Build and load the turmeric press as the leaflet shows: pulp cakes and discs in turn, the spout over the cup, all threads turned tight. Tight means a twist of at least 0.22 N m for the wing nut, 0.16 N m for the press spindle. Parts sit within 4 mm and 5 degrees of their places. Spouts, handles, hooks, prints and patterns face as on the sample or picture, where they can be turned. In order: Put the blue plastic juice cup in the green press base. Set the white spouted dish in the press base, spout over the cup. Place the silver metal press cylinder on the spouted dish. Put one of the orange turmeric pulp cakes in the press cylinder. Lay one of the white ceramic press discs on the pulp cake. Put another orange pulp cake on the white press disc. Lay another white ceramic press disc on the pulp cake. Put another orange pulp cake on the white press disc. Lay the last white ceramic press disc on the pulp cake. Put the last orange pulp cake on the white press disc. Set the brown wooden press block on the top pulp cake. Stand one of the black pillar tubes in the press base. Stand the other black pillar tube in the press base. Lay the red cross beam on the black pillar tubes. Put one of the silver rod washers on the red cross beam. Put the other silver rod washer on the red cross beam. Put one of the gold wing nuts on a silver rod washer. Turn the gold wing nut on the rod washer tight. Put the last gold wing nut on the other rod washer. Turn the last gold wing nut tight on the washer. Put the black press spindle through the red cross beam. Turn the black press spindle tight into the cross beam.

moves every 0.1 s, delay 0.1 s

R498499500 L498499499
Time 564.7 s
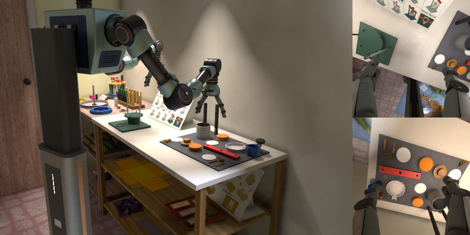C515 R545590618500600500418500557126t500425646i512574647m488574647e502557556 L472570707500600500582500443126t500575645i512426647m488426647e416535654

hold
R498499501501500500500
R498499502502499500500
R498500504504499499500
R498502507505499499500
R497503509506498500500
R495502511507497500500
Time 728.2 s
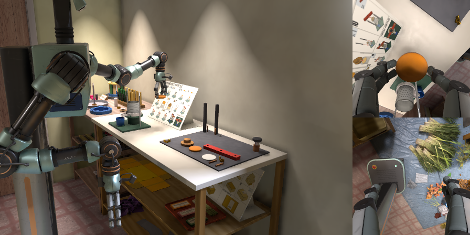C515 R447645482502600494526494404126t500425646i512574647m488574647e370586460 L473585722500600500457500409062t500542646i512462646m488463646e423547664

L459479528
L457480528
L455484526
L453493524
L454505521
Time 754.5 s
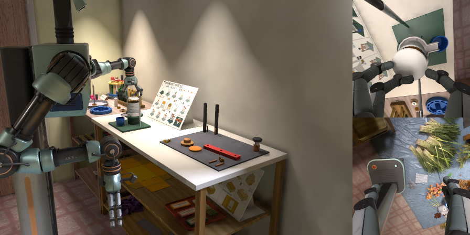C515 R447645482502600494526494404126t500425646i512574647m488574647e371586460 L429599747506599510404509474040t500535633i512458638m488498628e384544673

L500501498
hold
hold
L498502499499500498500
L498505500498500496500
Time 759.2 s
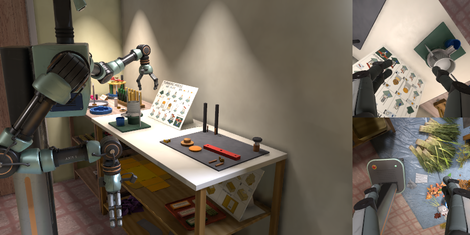C515 R447645482502600494526494404126t500425646i512574647m488574647e371586460 L460577725511599504404509527083t500553646i512454647m488452647e400548671

L534515466501520501500t500497499i500498500m500499500
L532519467501519501500m500499500
L531521465501519501500t500503500i500496500
L530520465501519501500
L529521464500519501500
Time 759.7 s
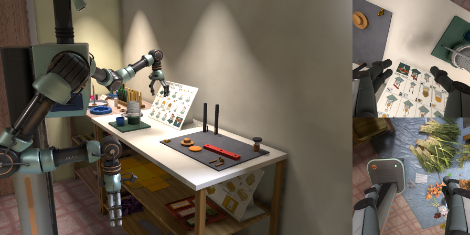C515 R447645482502600494526494404126t500425646i512574647m488574647e371586460 L480586705509600502422506562081t500550645i512451647m488452647e415560662

L529521464500519501500
L528521464501519501500
L528521462501519501500
L527521462501519501500
L526521462501519501500
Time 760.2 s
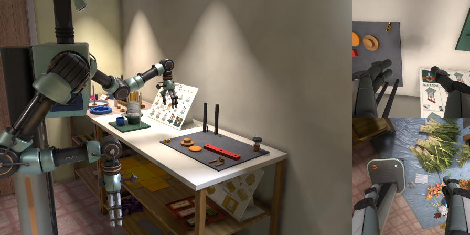C515 R447645482502600494526494404126t500425646i512574647m488574647e371586460 L495598686507600500449504586082t500550645i512451647m488452647e427569649

L525521461501519501500
L525520460501519501500
L525521459500520501500
L523520461500519501500
L522521459501519501500
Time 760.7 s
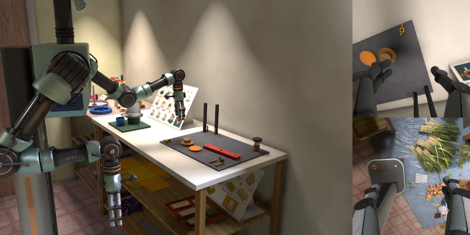C515 R448645482502600494526494404126t500425646i512574647m488574647e371586460 L509610665504600499482502598082t500550645i512451647m488452647e438574634

L522521458501519501500
L521521457501519501500
L520521456501520501500
L518521456501519501500
L517520458500518501500
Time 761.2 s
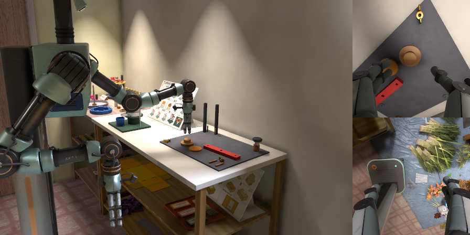C515 R448645482502600494526494404126t500425646i512574647m488574647e371586460 L520621645502600499515500599082t500550645i512451647m488452647e444576620

L515517463500516500500
L513513470501513500500
L508509480501509500500
L504505489500505500500
L501502495
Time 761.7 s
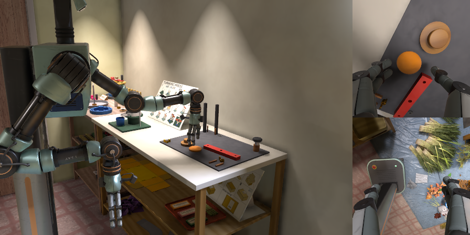C515 R448645482502600494526494404126t500425646i512574647m488574647e371586460 L527629627500600500540499592082t500550645i512451647m488452647e450574608

L500499498500501500500
hold
L499499500
hold
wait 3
L499499501
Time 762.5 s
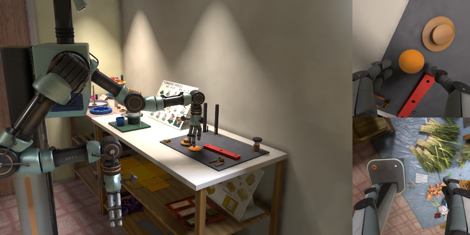C515 R447645482502600494526494404126t500425646i512574647m488574647e371586460 L528630626500600500542500591082t500550645i512451647m488452647e450574608

L498499501
hold
hold
hold
L499503500
L499508500
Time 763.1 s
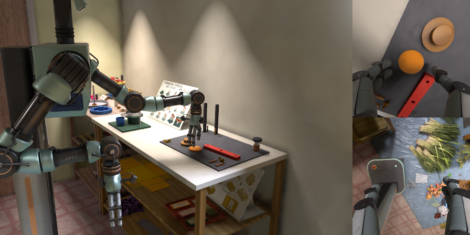C515 R448645482502600494526494404126t500425646i512574647m488574647e371586460 L528630626500600500542500591082t500550645i512451647m488452647e450574608

L499514500
L499517500
L499515500
L499510500
L499505500
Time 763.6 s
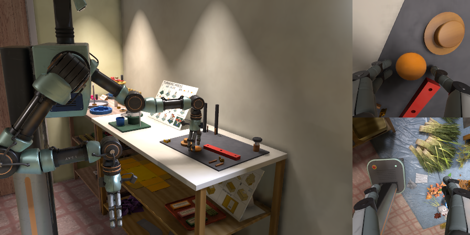C515 R448645482502600494526494404126t500425646i512574647m488574647e371586460 L528638626500600500542500591082t500550645i512451647m488452647e450573608

L499501500
hold
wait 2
Lt500494500i500504500m500504500
Lt500493500i500505500
Li500505500m500504500
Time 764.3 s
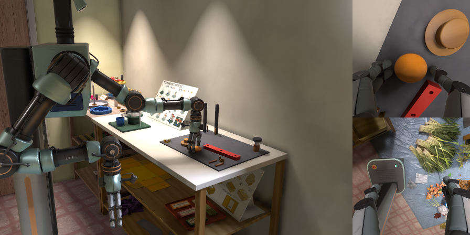C515 R447645482502600494526494404126t500425646i512574647m488574647e371586460 L528639626500600500542500591078t500548646i512453647m488453647e450573608

Li500505500m500505500
Li500505500m500505500
Lt500496500i500505500m500505500
Lt500496500i500505500m500505500
Lt500495500i500505500m500505500
Lt500499500i500501500m500501500
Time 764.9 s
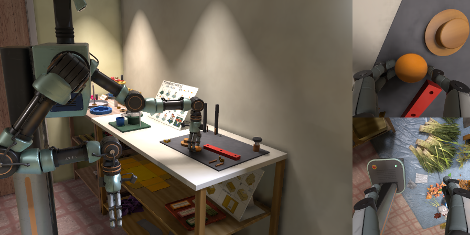C515 R448645482502600494526494404126t500425646i512574647m488574647e371586460 L528639626500600500542500591065t500542646i512461647m488460647e450573608

Lt500495500i500503500m500503500
L499498500t500493499i500504499m500504499
L499494500i500505499m500505499
L499487500500499500500t500493499
L499477500500495500500i500505500m500505500
L498468502500490500500
L497463509500485500500
